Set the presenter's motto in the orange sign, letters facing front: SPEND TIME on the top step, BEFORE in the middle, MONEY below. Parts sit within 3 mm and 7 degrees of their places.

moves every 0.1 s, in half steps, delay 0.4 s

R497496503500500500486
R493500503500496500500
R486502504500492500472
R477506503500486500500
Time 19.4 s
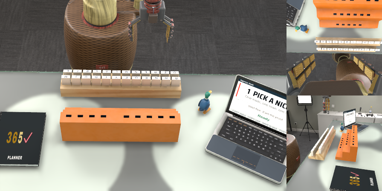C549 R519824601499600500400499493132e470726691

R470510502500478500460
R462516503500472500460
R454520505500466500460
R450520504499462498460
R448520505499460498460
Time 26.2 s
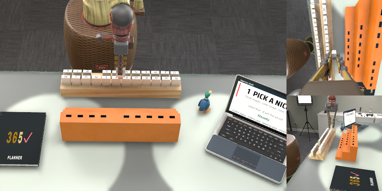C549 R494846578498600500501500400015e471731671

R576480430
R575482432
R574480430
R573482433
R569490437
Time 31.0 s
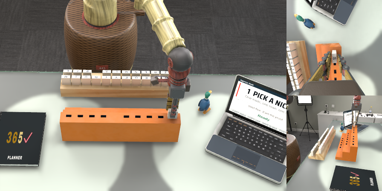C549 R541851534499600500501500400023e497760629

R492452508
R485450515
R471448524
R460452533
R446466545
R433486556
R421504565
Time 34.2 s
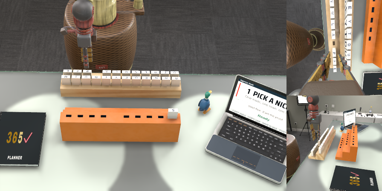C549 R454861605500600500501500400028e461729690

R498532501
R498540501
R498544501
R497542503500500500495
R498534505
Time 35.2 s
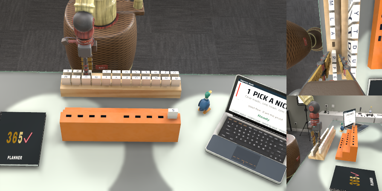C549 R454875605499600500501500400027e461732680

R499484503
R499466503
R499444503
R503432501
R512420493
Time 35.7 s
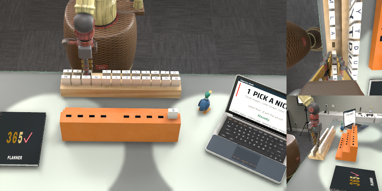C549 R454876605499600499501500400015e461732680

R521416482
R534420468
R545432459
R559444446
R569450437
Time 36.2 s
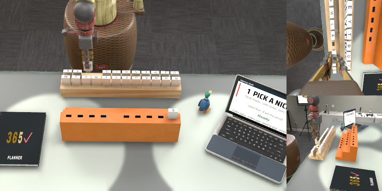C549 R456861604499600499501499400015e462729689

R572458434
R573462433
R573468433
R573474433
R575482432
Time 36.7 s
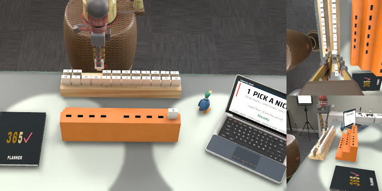C549 R470845590498600500501500400015e464728686

R576488430
R576492430
R576496430
R575498428
R576496430
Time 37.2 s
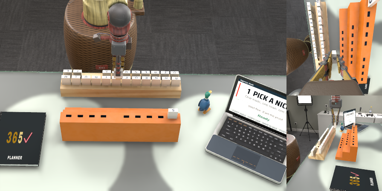C549 R490839572498600500501500400015e470731670

R576496430
R574496430498498496500
R568506436
R560516443499500498500
R548522455
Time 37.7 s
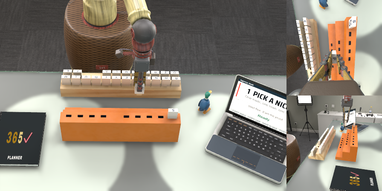C549 R513838550498600500501500400015e482742648

R536520467
R520518480
R509516492
R501510497
hold
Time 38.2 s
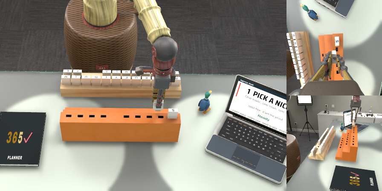C549 R528842536499600501502501400015e490753634

hold
hold
R497506503
R497514503
R497520503
R497518503
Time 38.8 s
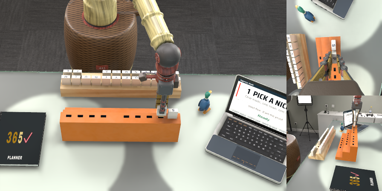C549 R530846533499600500502500400015e492756631

R497522503
R497524503
R497518503
hold
R498506501
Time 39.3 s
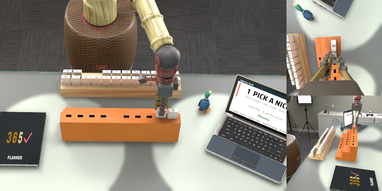C549 R530850534499600500502500400015e492757630

R498498501
hold
R497496503
R497496503497500499500
hold
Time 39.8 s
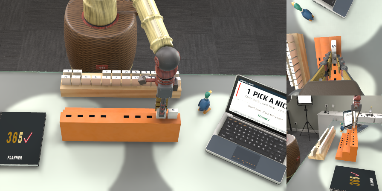C549 R530851534499600500502500400015e492758630

hold
R497496503500500500510
R497496503500500500506
hold
hold
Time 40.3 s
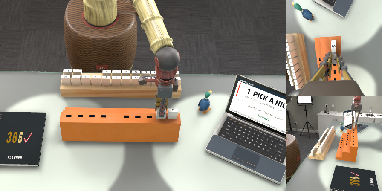C549 R530851534499600500502500400015e492757630

hold
hold
R496494502499500498507
R496482502
R497468503
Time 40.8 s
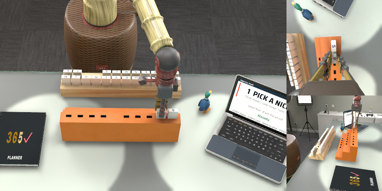C549 R530851534499600500502500400021e492757630

R498454510
R499450518
R501450532
R503456547
R505474566
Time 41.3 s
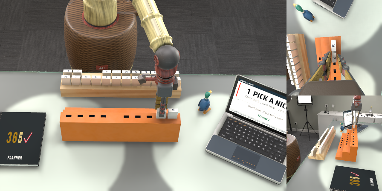C549 R530848534500600500502500400025e491756631

R505494581
R505512592
R508520599
R507526602
R508526603
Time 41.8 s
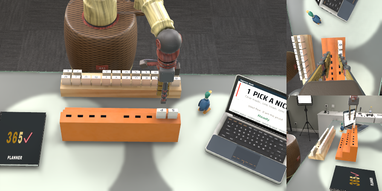C549 R532838545500600499502499400028e489746644

R505526602503500501500
R508526603
R507526602
R507526602
R506532593
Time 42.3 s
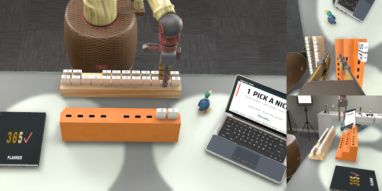C549 R534844571500600499502499400028e486737661

R505538583
R503540566
R503536551
R501530532
R499524518500500500500
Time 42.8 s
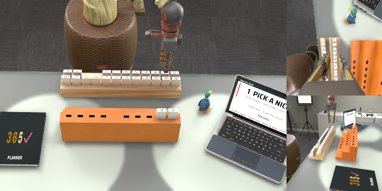C549 R537852594500600499502499400028e484734673

R498512510
hold
hold
R496496502
hold
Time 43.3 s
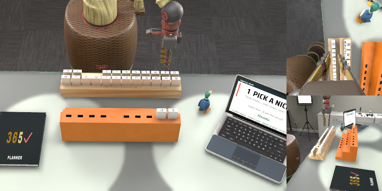C549 R538861606499600499502499400028e484734676

hold
R499506503
R497518503
R496532502
R496540502
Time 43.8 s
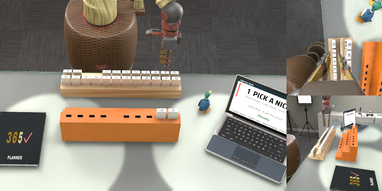C549 R538862606499600499502499400028e484734676

R496544502
R497542503500500500495
R497534503
R497524503500500500480
R496510502
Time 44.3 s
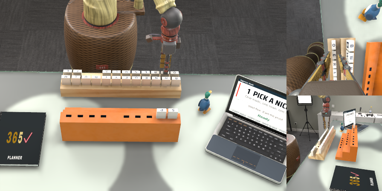C549 R538871606499600500502500400028e487736672

R498502501
hold
hold
hold
hold
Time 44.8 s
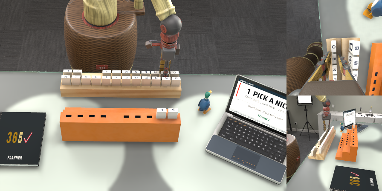C549 R538877606499600500502500400020e490738669

hold
R497482503
R497466503
R497444503
R496432502
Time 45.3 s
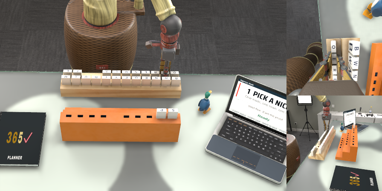C549 R538877606499600500502500400015e490738669

R497418493
R494410481
R489412465
R486422452
R482434434
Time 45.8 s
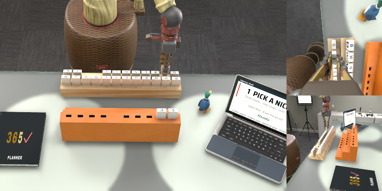C549 R538863606499600500502500400015e485734675

R477442423
R476446415
R475446413
R474448411
R474448411497500499500
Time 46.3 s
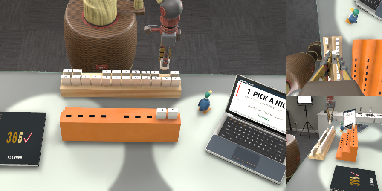C549 R535846593499600500502500400015e482732675

R474456411
R473462409
R475474406
R474482405
R473500409
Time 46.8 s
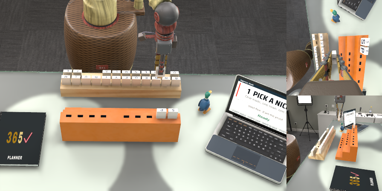C549 R528832567500600500502500400015e484736660

R476516419
R480534434
R485548450
R488554468
R492552482
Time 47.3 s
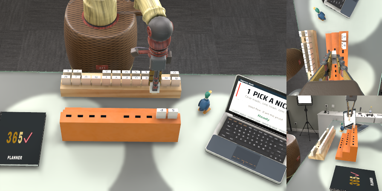C549 R522829544499600501502501400015e485744645

R495544493
R496534502
R497518503
hold
hold
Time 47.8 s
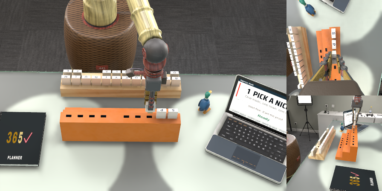C549 R519843533499600500502500400015e486753633

hold
R499506503
R497514503
R497520503
R497520503
R497522503
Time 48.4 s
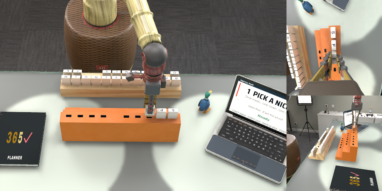C549 R519847533499600500502500400015e487754632

R499524503
R498518501
R498512501500500500500
R498506501
R498498501
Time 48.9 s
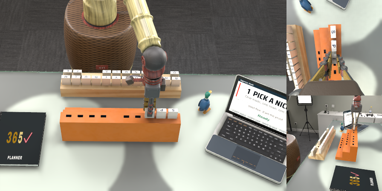C549 R519851534499600500502500400015e487755632

R497496503
hold
hold
R497496503498500501510
R497496503500500500506
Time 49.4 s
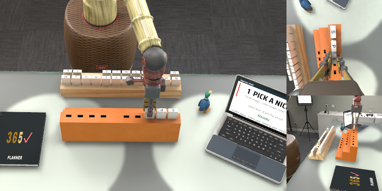C549 R519851534499600500502500400015e487756631

hold
hold
hold
hold
R498488501497500499507
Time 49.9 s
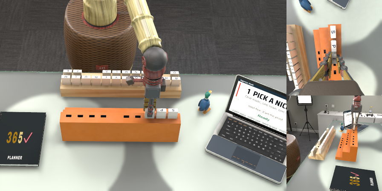C549 R519851534499600500502500400015e487755632

R498476501
R498460505500500500500
R498450512
R501448523
R502452539
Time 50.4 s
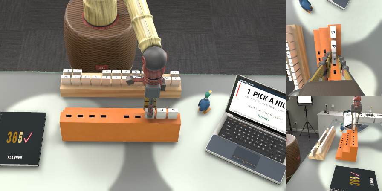C549 R519850533499600499502499400021e487755632

R505466557
R507484571
R508504584
R509516592
R510526598
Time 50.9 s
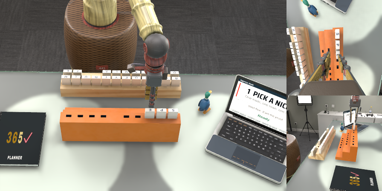C549 R520839539499600499501499400028e486750637

R511528600
R511528600
R511528600
R510532594
R509540581
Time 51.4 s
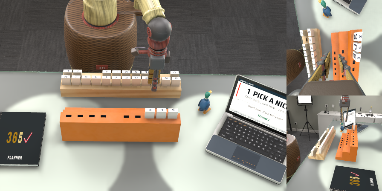C549 R524843562499600499502499400028e484740653

R506546565
R504544549
R501540532
R499532518
R497522508
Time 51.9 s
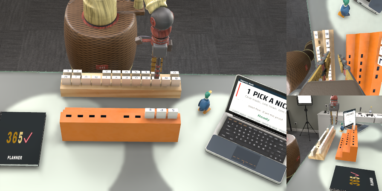C549 R527854587499600499502499400028e482735669

hold
hold
hold
hold
R498506501
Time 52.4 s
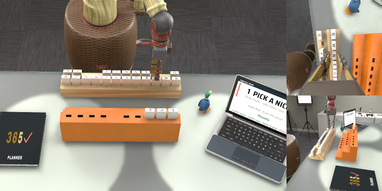C549 R528862591499600499502499400028e483736669

R498518501
R496522502
R496522502500502500495
R497520503
R497520503500500500480
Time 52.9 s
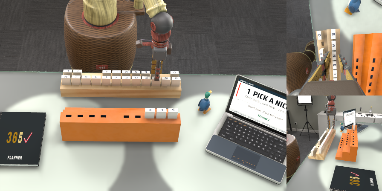C549 R528863591499600499502500400028e483736669

R499512503
R498504501
hold
hold
R497482503
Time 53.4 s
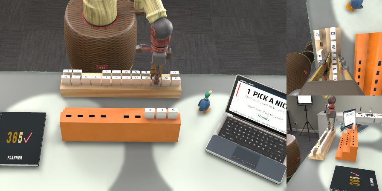C549 R528869591499600500501500400019e485738666

R497464503
R498442501
R496430500
R492416486
R488410472
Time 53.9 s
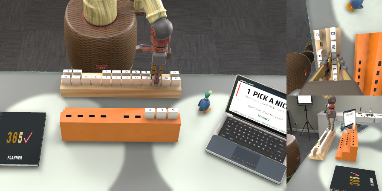C549 R528868591499600500501500400015e485738666

R485414454
R479424442
R474432424
R470440415
R467444410
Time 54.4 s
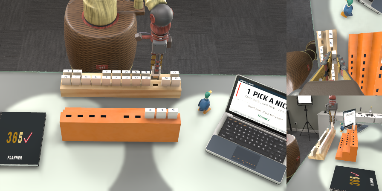C549 R526846585499600500501500400015e481733671

R466448408
R466458406
R466472406
R467490410
R468508416
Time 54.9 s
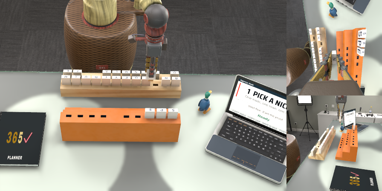C549 R519832565499600500501500400015e481735662

R473532429
R478552444
R485560465
R489556481
R494546492
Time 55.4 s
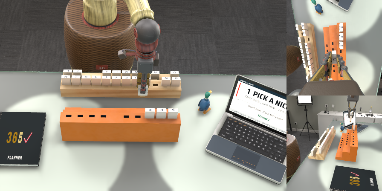C549 R511829541499600501501501400015e481744643

R496536500
R497520503
hold
hold
hold
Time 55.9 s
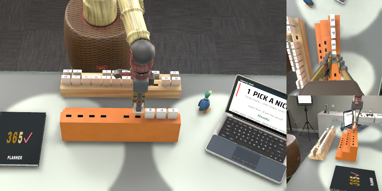C549 R508845533499600500501500400015e482752634

R497506503
R497516503
R497520503
R498518501
R497520503
R497524503
